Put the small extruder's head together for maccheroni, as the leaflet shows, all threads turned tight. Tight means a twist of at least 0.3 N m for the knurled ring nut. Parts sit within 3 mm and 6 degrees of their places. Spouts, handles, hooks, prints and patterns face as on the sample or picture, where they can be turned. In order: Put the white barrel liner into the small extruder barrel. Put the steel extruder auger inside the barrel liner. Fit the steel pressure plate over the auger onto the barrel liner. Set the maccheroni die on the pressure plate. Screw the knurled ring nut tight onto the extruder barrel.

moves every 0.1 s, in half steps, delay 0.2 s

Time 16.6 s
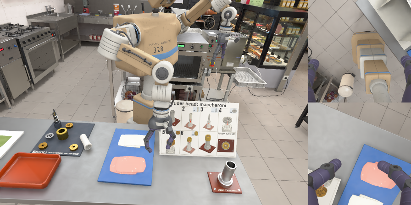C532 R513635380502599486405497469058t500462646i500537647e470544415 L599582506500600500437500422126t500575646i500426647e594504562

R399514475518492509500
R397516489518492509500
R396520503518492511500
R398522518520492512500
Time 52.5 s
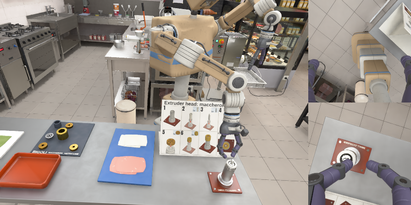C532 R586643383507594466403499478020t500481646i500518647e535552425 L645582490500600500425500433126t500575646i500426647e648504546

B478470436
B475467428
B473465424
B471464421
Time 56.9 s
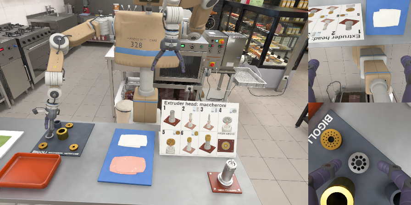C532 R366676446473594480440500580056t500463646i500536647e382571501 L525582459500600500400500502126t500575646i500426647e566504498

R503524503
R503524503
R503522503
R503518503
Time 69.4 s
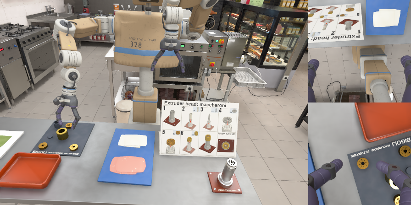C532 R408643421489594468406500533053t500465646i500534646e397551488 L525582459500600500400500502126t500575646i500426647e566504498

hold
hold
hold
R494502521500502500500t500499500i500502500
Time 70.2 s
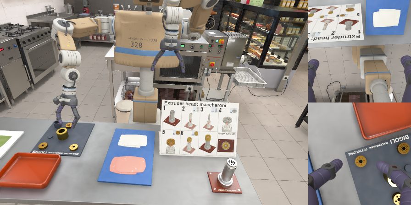C532 R406644425488594468406500535055t500464646i500535646e393551491 L525582459500600500400500502126t500575646i500426647e566504498

R460536593500512500500
R461542591500512500500
R462546587500512500500
R462552587502512501500
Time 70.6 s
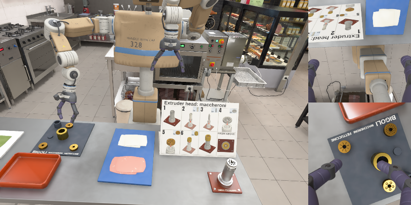C532 R399650441486594468408500540055t500464646i500536646e379554500 L524582459500600500400500502126t500575646i500426647e566504498

R465558584502512501500e465540544
R469562576500512500500
R471564569500510500500
R479558546500506500500
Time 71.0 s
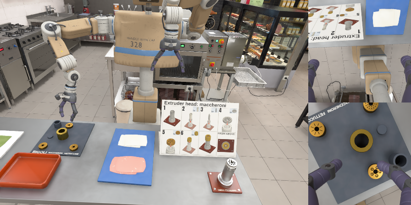C532 R389663461483594470413500549056t500464646i500536646e370560510 L525582459500600500400500502126t500575646i500426647e566504498

R489548526498504499500e498536516
R496528514e499526512
R500506506
R503496503500500500500
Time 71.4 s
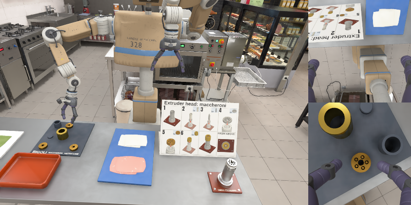C532 R384676472481594471416500554056t500464646i500536646e367568516 L525582459500600500400500502126t500575646i500426647e566504498

hold
hold
hold
hold
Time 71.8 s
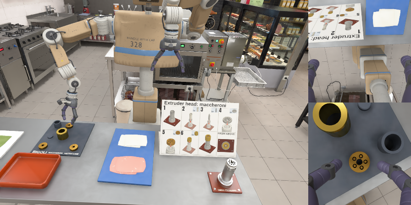C532 R384677472481594471416500554056t500464646i500536646e367569517 L525582459500600500400500502126t500575646i500426647e566504498

R502498501
hold
R504498501
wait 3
R499506502
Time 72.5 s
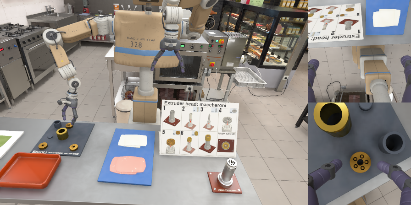C532 R384677472481594471416500554056t500464646i500536646e367569516 L525582459500600500400500502126t500575646i500426647e566504498

R499516504
R501522502
R501524502
R501522502
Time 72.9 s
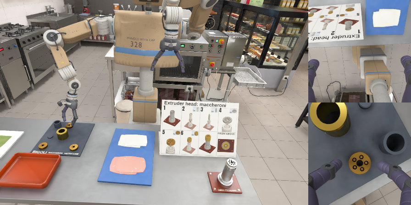C532 R384680472481594471416500554056t500464646i500536646e368570516 L525582459500600500400500502126t500575646i500426647e566504498

R501520502
R501510502
hold
hold
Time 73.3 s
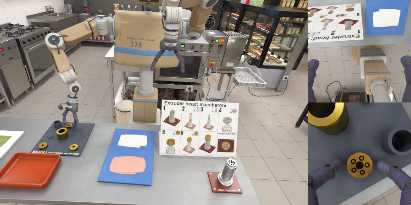C532 R384685472481594471416500554056t500464646i500536646e370574515 L525582459500600500400500502126t500575646i500426647e566504498

hold
Rt500505500i500495500
hold
Rt500505500
R504498501t500505500i500495500
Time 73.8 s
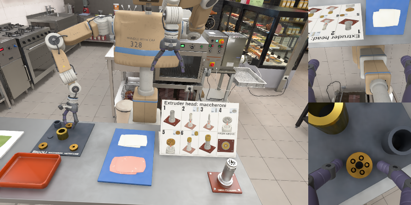C532 R384685472481594471416500554052t500466646i500535646e370574515 L525582459500600500400500502126t500575646i500426647e566504498

Rt500505500i500495500
Rt500505500
Rt500505500i500495500
Rt500505500i500495500
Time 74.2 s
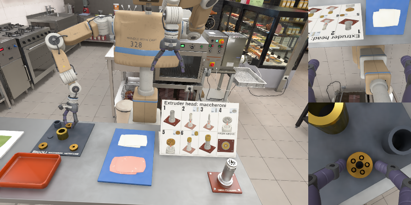C532 R384685472481594471416500554043t500472646i500531646e370574515 L525582459500600500400500502126t500575646i500426647e566504498

Rt500505500i500495500
Rt500503499i500495499
Rt500510497i500485496
Rt500516494i500476492
R501496502t500518493i500474491
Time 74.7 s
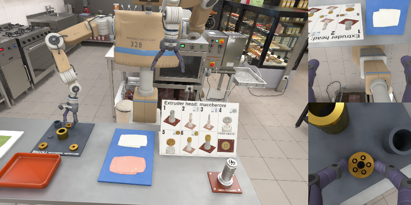C532 R384685472481594471416500554039t500474646i500530647e370574515 L525582459500600500400500502126t500575646i500426647e566504498

R501480502i500474491
R502460501t500512496i500482495
R506436491500496500500t500507498i500488497
R512418478500492500500t500508498i500487497
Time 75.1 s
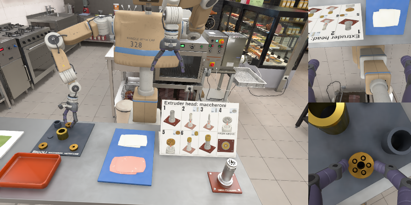C532 R384683472481594471416500554036t500476645i500528646e369573515 L524582459500600500400500502126t500575646i500426647e566504498

R521410462500490500500t500511497i500484496
R529408446500488500500t500513496i500482495
R534414435502488501500t500515495i500479494
R536420427501488502500t500516495i500476493
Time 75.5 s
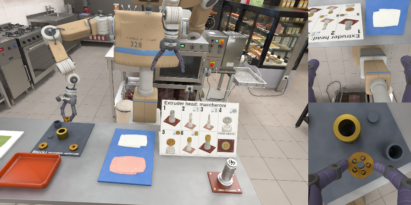C532 R387666466484594470413501549037t500475646i500528646e367565516 L525582459500600500400500502126t500575646i500426647e566504498

R538426421499486502500t500518494i500474491
R541434420500486500500e543466448
R544438417500486500500
R545442413500486500500
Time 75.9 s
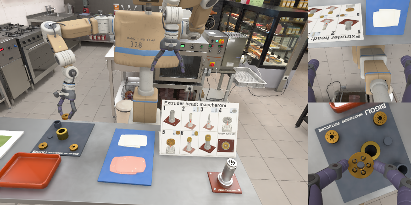C532 R394651449486594469408500540036t500476646i500528646e372558508 L525582459500600500400500502126t500575646i500426647e566504498

R547454411500488500500
R545464413498490501500
R535488433498492501500
R525504453498494501500
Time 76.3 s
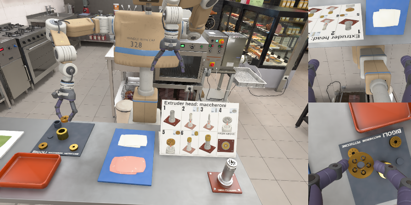C532 R404641430490594468405500531036t500476646i500528646e384552496 L525582459500600500400500502126t500575646i500426647e566504498

R514508481
R505500497498498499500
hold
hold
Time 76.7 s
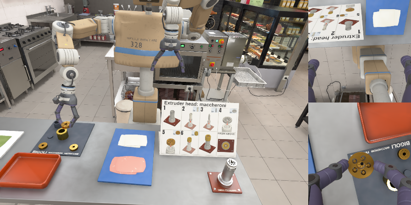C532 R408641421490594467404500528036t500476646i500528646e394553490 L525582459500600500400500502126t500575646i500426647e566504498

hold
hold
hold
R501498504
hold
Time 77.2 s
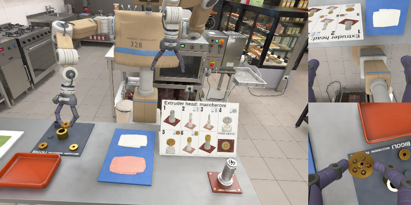C532 R408641421491594467404500527036t500476646i500528646e394554490 L525582459500600500400500502126t500575646i500426647e566504498

hold
hold
hold
B502503506
B505508516
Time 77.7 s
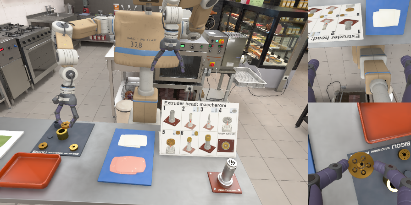C532 R408642421491594467404500527036t500476646i500528646e393554490 L525582459500600500400500502126t500575646i500426647e566504498

B509514527
B512519538
R508494502 B515524549
B518530559
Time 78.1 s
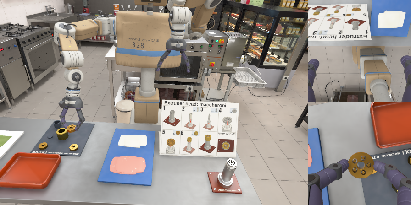C532 R420642414493594466402501522036t500476646i500528646e400554483 L534582458500600500400500497126t500575646i500426647e572504499

B520533565
B521536571
B522539576
B523541579
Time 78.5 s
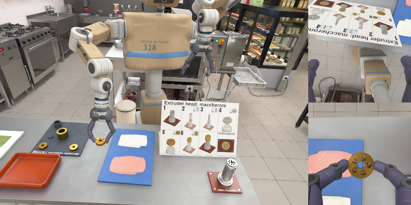C532 R460641394499594466400500504036t500476646i500528646e426554461 L565582458500600500402500479126t500575646i500426647e593504505

B524542580
B524541580
B523540577
B520536570
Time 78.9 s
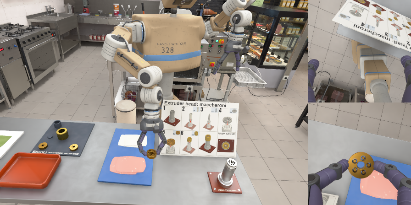C532 R517641381507594466402500481036t500476646i500528646e467554438 L604582468500600500410500457126t500575646i500426647e620504519

B519533565
B517529557
B515525549
B512519538
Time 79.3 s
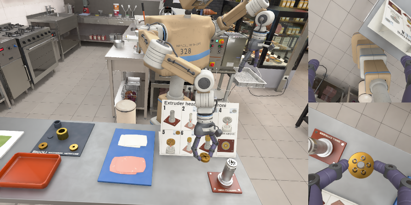C532 R568641380513594468408500461036t500476646i500528646e508553425 L635582483500600500421500439126t500575646i500426647e641504537

B509514528
B505508516
hold
hold
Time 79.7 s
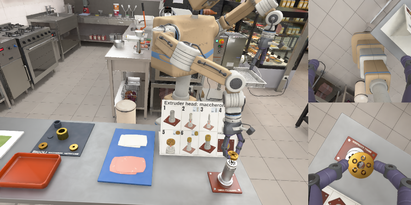C532 R595641384517594470412500452036t500476646i500528646e534554422 L650582493500600500427500431126t500575646i500426647e651504549

hold
hold
hold
hold
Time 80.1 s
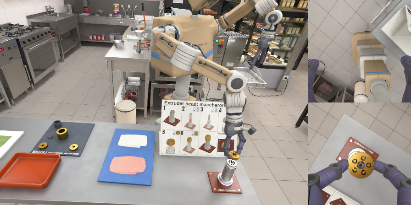C532 R594641384517594470413500451036t500476646i500528646e536554422 L650582493500600500428500431126t500575646i500426647e652504550

hold
hold
R502510507500496500500
R508526510500492500500
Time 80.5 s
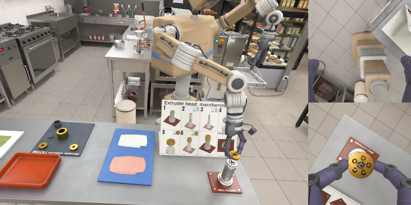C532 R595641384517594470413500451036t500476646i500528646e536554422 L650582493500600500428500431126t500575646i500426647e652504550

R506534510
R502532507
R501526504498498499500
R499514504
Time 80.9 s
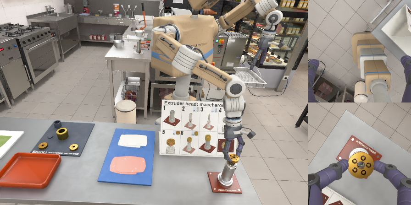C532 R596648385518594471414500448036t500476646i500528646e537557423 L650582493500600500428500431126t500575646i500426647e652504550

R498504506500500500500
hold
R499496504
hold
Rt500513496i500480494
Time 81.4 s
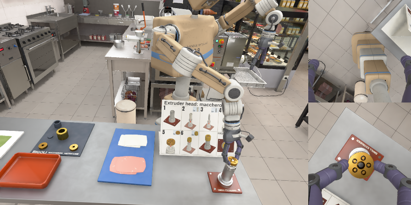C532 R596651385518594471415500448036t500476646i500528646e538559423 L650582493500600500428500431126t500575646i500426647e652504550

Rt500505499i500493499
Rt500499500i500501500
R499498504t500497500i500503500
Rt500495500i500505500
Rt500490500i500507500
Rt500492500i500505500
Rt500495500i500502500
R499492504
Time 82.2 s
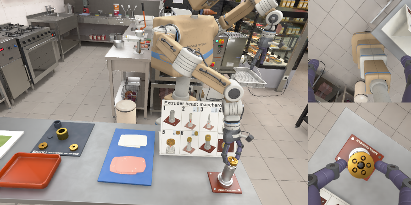C532 R596651385518594471415500448047t500470646i500533646e538560423 L650582493500600500428500431126t500575646i500426647e652504550

R499480504i500499500
R499466504
R499456504
R499458504
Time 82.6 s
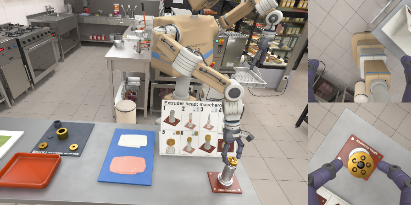C532 R596650385518594471415500448054t500465646i500535646e538559423 L650582493500600500428500431126t500575646i500426647e652504550

R499472504
R499488504
hold
hold
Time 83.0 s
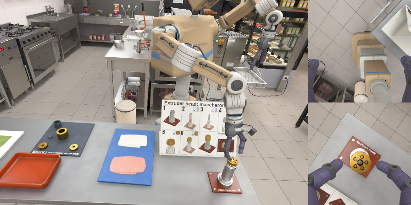C532 R596643385518594471415500448054t500465646i500535646e536554422 L650582493500600500428500431126t500575646i500426647e652504550

R499496504
hold
R501494504
hold
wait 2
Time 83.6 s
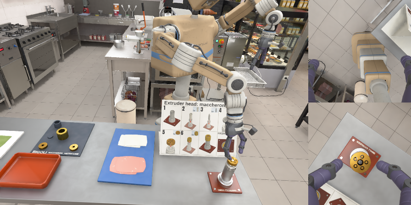C532 R596642385518594471415500448054t500465646i500535646e536554422 L650582493500600500428500431126t500575646i500426647e652504550

B499499498
B497495490
B493490478
B489485467
B485479456
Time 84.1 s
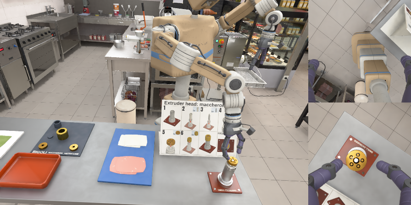C532 R592642384517594470414500450054t500465646i500535646e534554422 L648582491500600500426500432126t500575646i500426647e651504548

B481475446
B478472439
B476468431
B474466426
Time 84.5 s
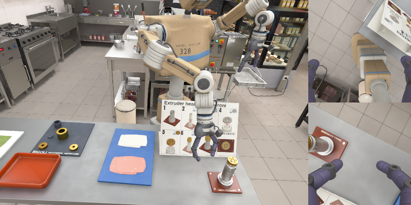C532 R557642380513594468407500462054t500465646i500535646e509554425 L628582479500600500418500443126t500575646i500426647e641504536

B473465424
B471464421
B472465421
B472465422
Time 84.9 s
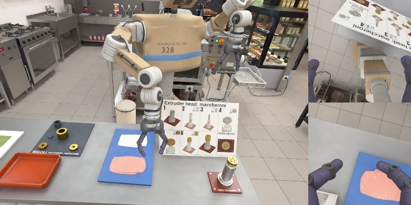C532 R503642384506594466401500483054t500465646i500535646e466554439 L593582464500600501407500463126t500575646i500426647e619504518

B473466426
B475468431
B478471437
B482475446
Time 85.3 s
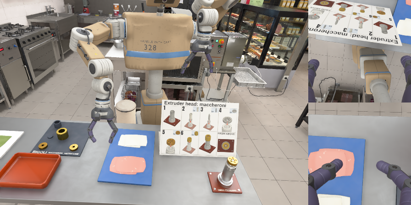C532 R449642400498594466400500506054t500465646i500535646e426554462 L556582458500600501401500485126t500575646i500426647e593504505

B485480456
B488485466
B492489476
B496494488
